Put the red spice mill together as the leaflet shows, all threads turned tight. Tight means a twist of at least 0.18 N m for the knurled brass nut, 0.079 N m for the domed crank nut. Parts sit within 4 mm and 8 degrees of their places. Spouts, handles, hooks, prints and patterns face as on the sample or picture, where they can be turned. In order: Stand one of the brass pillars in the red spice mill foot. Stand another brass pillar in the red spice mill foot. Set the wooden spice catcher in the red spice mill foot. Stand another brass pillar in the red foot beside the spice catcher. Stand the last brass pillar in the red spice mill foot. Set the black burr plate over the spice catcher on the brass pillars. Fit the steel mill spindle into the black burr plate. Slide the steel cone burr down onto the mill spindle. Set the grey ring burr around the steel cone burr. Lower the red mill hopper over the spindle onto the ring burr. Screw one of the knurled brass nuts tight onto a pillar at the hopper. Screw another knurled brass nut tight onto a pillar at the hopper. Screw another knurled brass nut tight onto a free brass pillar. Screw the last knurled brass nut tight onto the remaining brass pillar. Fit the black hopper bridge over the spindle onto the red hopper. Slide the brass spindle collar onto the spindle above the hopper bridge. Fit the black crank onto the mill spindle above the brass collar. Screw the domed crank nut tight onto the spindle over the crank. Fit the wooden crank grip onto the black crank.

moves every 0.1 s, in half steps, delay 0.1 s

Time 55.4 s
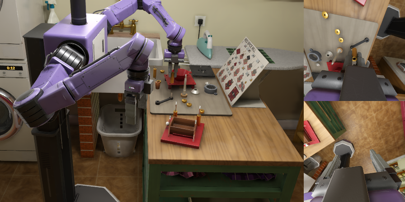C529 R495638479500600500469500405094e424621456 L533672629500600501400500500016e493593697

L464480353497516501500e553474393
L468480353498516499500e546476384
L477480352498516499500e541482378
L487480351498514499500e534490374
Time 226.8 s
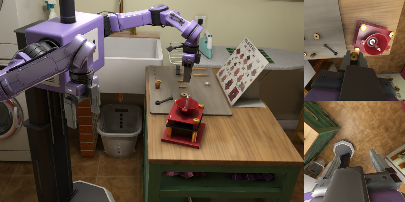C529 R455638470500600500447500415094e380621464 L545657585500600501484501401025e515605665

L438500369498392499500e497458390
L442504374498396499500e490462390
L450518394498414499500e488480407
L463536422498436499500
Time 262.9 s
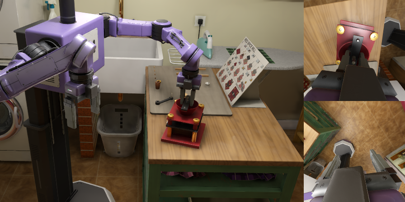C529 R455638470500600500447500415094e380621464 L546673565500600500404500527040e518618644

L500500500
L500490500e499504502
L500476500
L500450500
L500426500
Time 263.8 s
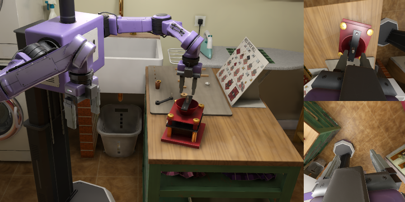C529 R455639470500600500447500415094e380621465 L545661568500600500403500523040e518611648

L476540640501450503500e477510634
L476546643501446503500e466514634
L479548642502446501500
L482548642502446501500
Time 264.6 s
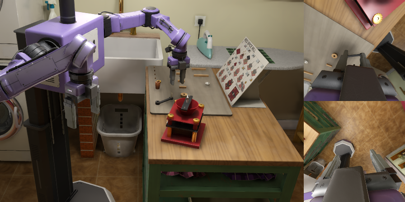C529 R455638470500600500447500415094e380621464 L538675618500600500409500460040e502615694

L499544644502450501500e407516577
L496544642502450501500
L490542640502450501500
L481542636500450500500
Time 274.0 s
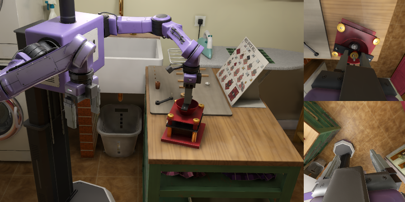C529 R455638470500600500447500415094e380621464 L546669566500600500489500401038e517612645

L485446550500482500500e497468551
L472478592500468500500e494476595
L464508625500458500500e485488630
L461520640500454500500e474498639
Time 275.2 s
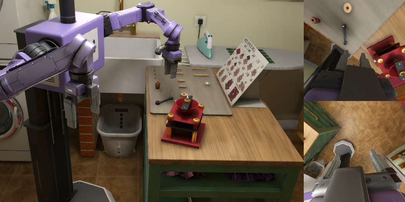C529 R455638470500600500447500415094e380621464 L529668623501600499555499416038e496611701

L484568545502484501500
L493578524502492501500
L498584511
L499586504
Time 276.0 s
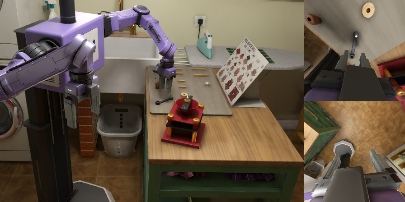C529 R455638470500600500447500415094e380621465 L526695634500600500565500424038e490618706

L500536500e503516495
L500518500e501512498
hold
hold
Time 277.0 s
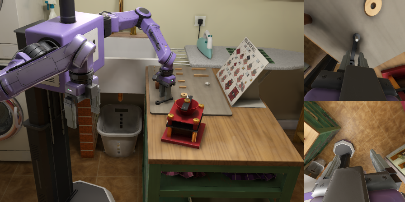C529 R455638470500600500447500415094e380621465 L526705634500600500565500424028e492620705

L497532501
L500522500
hold
hold
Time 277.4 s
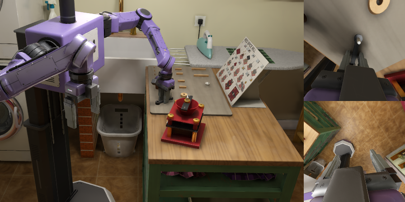C529 R455638470500600500447500415094e380621464 L525710634500600500565500424028e493621704

hold
hold
L500502500500500500472
hold
hold
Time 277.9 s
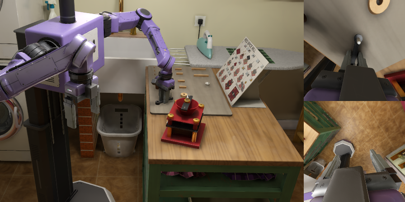C529 R455638470500600500447500415094e380621465 L525710634500600500565500424013e493621704

hold
L500494500
L500478500
L502452501
L500428500
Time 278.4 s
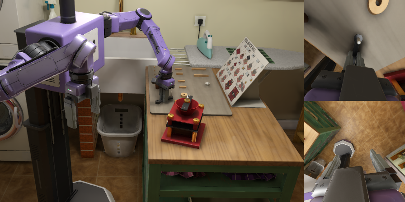C529 R455638470500600500447500415094e380621465 L525707634500600500565500424013e492621704

L500412500
L500408500
L500408500
L500410500
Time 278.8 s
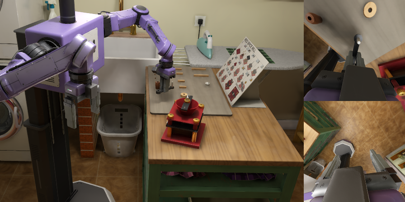C529 R455638470500600500447500415094e380621464 L525692634500600500565500424013e489618707

L500410500
L500408500
L503412492500506500500
L507422478500518500500
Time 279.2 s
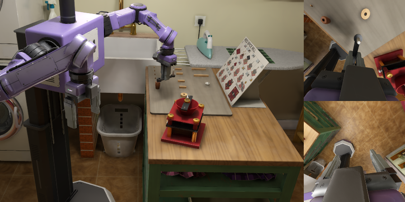C529 R455638470500600500447500415094e380621464 L525675634500600500565500424013e487615709

L515438452500538500500e541482467
L524456425502562501500
L531470400502584501500
L532478384500598500500
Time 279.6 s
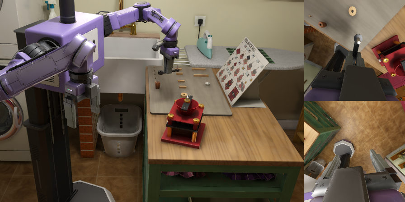C529 R455638470500600500447500415094e380621464 L529664625500600500542500409013e493611703

L527484378498604499500e575486399
L518486380498606499500e566498398
L513486384498608499500e558508396
L512486385497608501500e549510395
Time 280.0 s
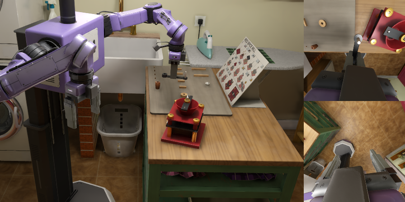C529 R455638470500600500447500415094e380621464 L533661603500600501477501403013e508608685

L516488383498608499500e541514393
L520488381498608499500e535520384
L521488379498608499500e527522378
L524486379498608499500e517526374
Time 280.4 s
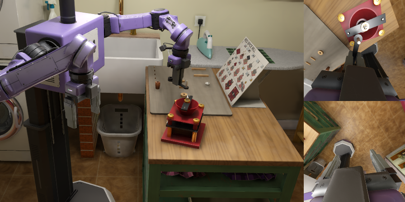C529 R455638470500600500447500415094e380621464 L536659581499600501420500440013e516610665

L523486383498604499500e506524376
L523488390498598499500e495522381
L520492405498586499500e488520396
L517498425499570497500
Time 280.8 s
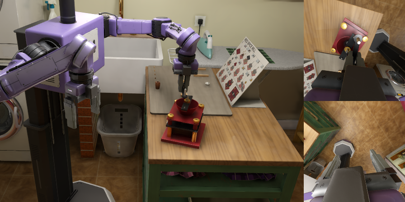C529 R455638470500600500447500415094e380621464 L540657560499600501400499500013e517614642

L512506450498546496500
L507514476499524497500
L504518493498508499500
L502514501
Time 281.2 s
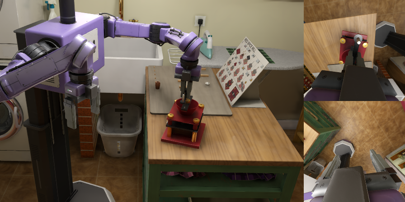C529 R455638470500600500447500415094e380621464 L542658551500600500404500528013e515617630

hold
hold
L500500500
hold
hold
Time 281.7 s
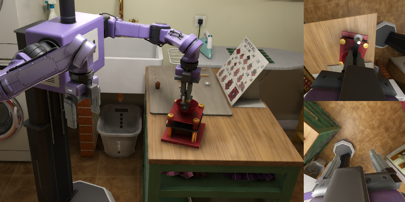C529 R455638470500600500447500415094e380621464 L542659551500600500404500528013e515618630

L501500503
hold
hold
hold
hold
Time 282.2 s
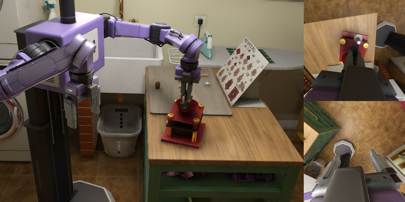C529 R455638470500600500447500415094e380621464 L542660551500600500404500528013e515618630

L504500512
L506504523
L508512527
L504518522
L502524511e501520513
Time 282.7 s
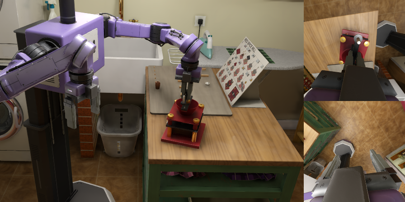C529 R455638470500600500447500415094e380621464 L543661554500600500404500528013e516618633

L501526503e499524504
L500524500
L500518500
L499516502
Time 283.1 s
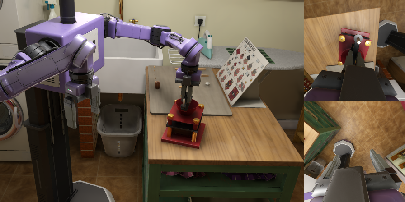C529 R455638470500600500447500415094e380621464 L543665556500600500404500528013e516622635

L499518502
L500516500503500499500
L500512500507500497500
L500506500509500497500
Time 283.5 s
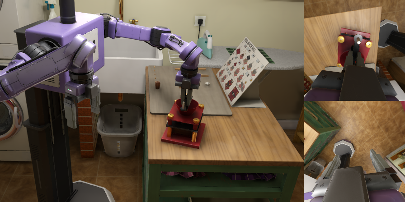C529 R455638470500600500447500415094e380621464 L543669556500600500404500528013e516623635

L500504500511500495500
L500502500
hold
hold
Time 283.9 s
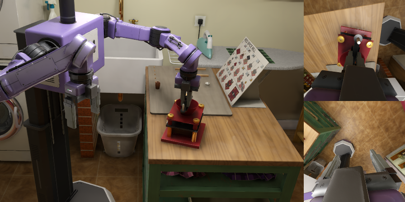C529 R455638470500600500447500415094e380621464 L543670556502600506404500528013e516622632

L500502500500500500525
hold
L500500500
hold
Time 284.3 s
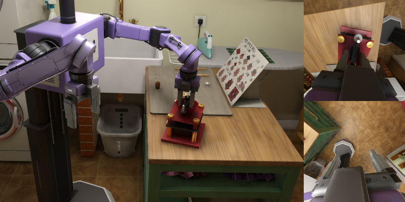C529 R455638470500600500447500415094e380621464 L543670556502600507404501528038e516622632

L499496502
L499484502
L499466502
L501440503e501470498
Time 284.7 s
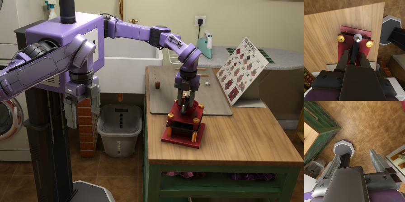C529 R455638470500600500447500415094e380621464 L543668556503600507404501528038e516622632

L504428512e501468506
L518448546499498502500
L533484587499496502500
L544512621499494502500e514512608
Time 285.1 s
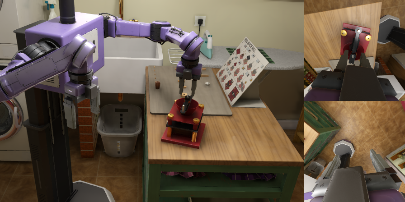C529 R455639470500600500447500415094e380621464 L545658561502600506404501527038e516616634

L547526635499492502500e506526613
L547530638499492502500e497530611
L548530636499492502500e489524610
L547530635499494502500e482526601
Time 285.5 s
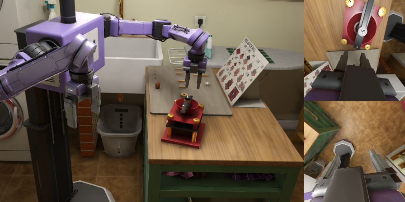C529 R455638470500600500447500415094e380621464 L554662585501600505403500523038e518620654

L547532635500494500500
L548530636500494500500
L550530637498492499500e469516583
L550530637497492501500e467516574
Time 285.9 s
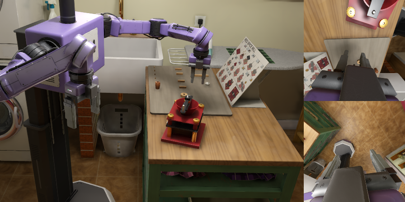C529 R455638470500600500447500415094e380621465 L563668610501600504402500519038e514624673

L547530635497492501500e465518566
L547530635500494500500e467514557
L547530635500494500500
L548530636500492500500
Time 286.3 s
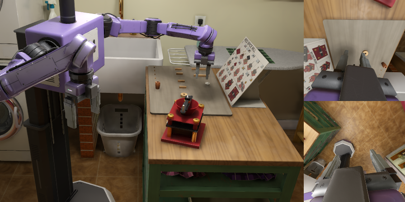C529 R455638470500600500447500415094e380621465 L571673635501600503401500514038e507627686

L549528634498492499500
L548530636498492499500e487506520
L548530636498494499500e493508510
L548530636498494499500e501510498
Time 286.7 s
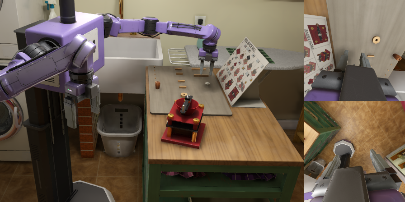C529 R455638470500600500447500415094e380621464 L581679660500600501400500509038e503627692

L547532631500494500500e508508484
L541540612500494500500e519510472
L532550589500494500500
L521562555
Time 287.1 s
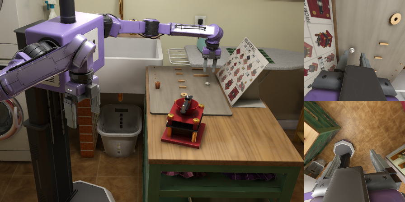C529 R455638470500600500447500415094e380621465 L589685683499600500400499506038e505629689

L511572527
L504570508
L502558501
L503536499
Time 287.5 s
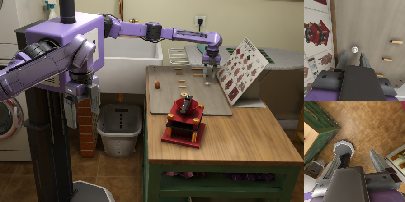C529 R455638470500600500447500415094e380621464 L591698689499600500400499504038e508632684

L501518498
L501506498
hold
hold
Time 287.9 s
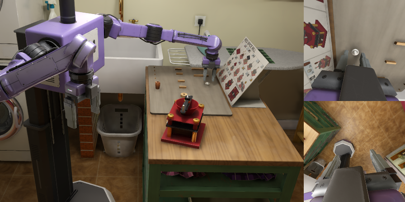C529 R455638470500600500447500415094e380621464 L591701689500600500400500504038e508633682

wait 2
L496514499
L494528501
L493540503
L497538501
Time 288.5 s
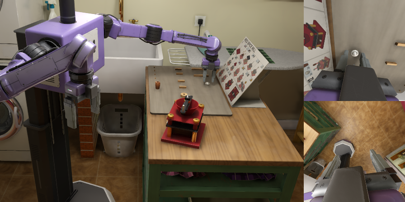C529 R455638470500600500447500415094e380621464 L590704688500600500400500504038e508634682

L498526499
L500512500
hold
hold
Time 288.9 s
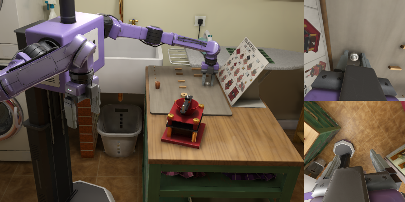C529 R455638470500600500447500415094e380621464 L590709688500600500400500504038e508636680

hold
R516502508498496496460 L500498500500500500462
R535504519497492491460 L500496500
R566508537494484484460 L500484500
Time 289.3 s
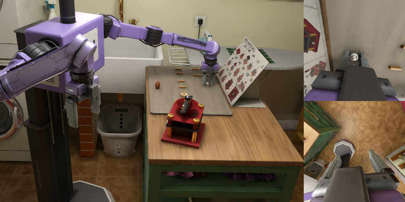C529 R457639471501600499448500414073e381621464 L590709689500600500400500504026e508636680

R591512554491480477478 L499468497500498500500
R609514564490474472500 L492450473500484500500e478490540
R616514568490472469500 L480440441500464500500
R617514569491472467500e557440497 L465436404500444500500
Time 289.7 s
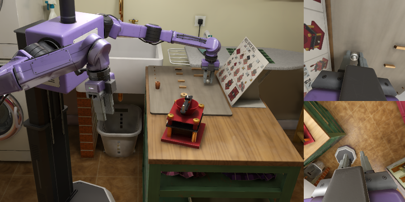C529 R473641481515599495460501408036e386613463 L589703686500600500400500498026e507635684

R616514571491472467500e560444500 L457440382497432501500
R612516578492470466500 L452444367497424501500
R607518581493470464500 L452446364499422502500
R600520591495468461500 L452446364499420502500e509484494
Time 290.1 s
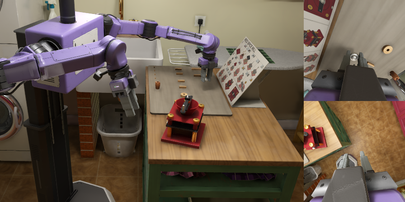C529 R494644494535594493477501403036e398601463 L582692664501600500410501457026e502631692

R592520596498468460500 L452446364499420502500e514490483
R585522603499466458500 L451446361499420502500
R579522608500466457500 L451446361499420502500
R570526615501464455500e562510505 L451446361499422502500
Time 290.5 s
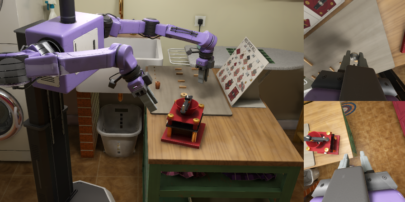C529 R511648511557582500497502400036e409596464 L573682640501600501442501419026e504629690

R565528618504462455500e566522506 L453446362497422501500
R560530615505464457500e573528510 L453446362497422501500
R558532604506468463500e576534515 L452446364499420502500
R554532577505478475500 L453446365499420502500
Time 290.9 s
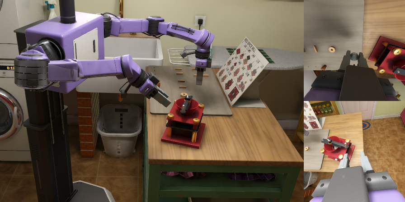C529 R524653532575565515520500402036e422598466 L564672615500600500488500401026e510623681

R549534550503488485500 L453446365500420500500e530458416
R538526526 L453444365500422500500e523454412
R525518512 L451446368500422500500e518450406
R512508503 L454448375498426499500e511450404
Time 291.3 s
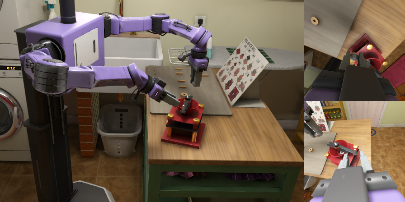C529 R532659541579558522527499404036e434603469 L556662590500600501537501407026e516616666

R504504501 L458454387498432499500e503454413
L468470411498446499500e499464427
R502500501 L477486437498462499500e498480446
L489502466497478501500
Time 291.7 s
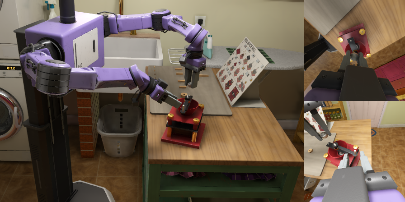C529 R533660541579557522527500404036e435603470 L548655570500600501571500429026e517607649

L496512488
L500514500500498500500
L499510502
hold
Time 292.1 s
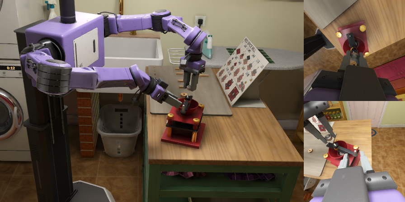C529 R533660541579557522527500404036e436603470 L548657568500600500575500434026e517607646

L498502499
hold
hold
hold
hold
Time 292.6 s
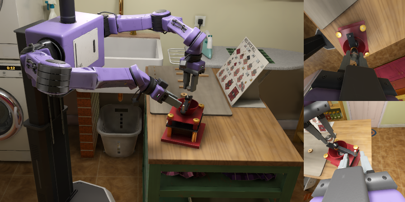C529 R533660541579557522527500404036e436603470 L547657567500600500575500434026e517607645

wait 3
L496508495
L492518490
L492522490
L494520494
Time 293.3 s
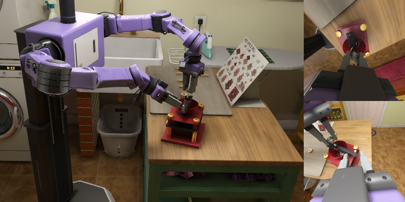C529 R533660541579557522527500404036e436603470 L547659566500600500575500434026e517607645

L497518498
L500516500
L502514501
L500514500
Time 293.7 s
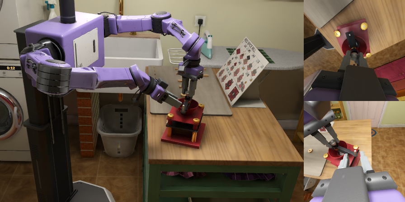C529 R533660541579557522527500404036e436603470 L546663566500600500575500434026e517609645

hold
hold
hold
hold
R507506500 L500504500499516502504e502514501
